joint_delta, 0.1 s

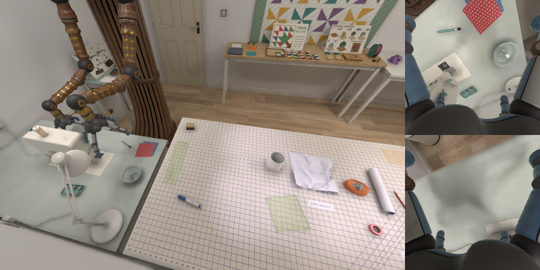R joints 19 5 -12 77 1 -82 -33, 566 -314 827, 0 0 -100, 90 43 0, 195, tips 0 -137 159, 137 0 162, 0 138 161, -138 0 162. L joints 3 23 -10 82 0 -107 -68, 700 215 1039, -2 8 -100, -26 96 9, 195, tips 0 137 159, 137 0 162, 0 -138 162, -137 0 162. Torso joints 672. Base. Camera 1199 975 1811, -63 -17 -76, -23 97 -4

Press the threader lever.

R500499500501500500500500t500500500i501500499m500500501r500500500 L498500499482500520504500t500501500i501500499m500499499r499500499 B500500500
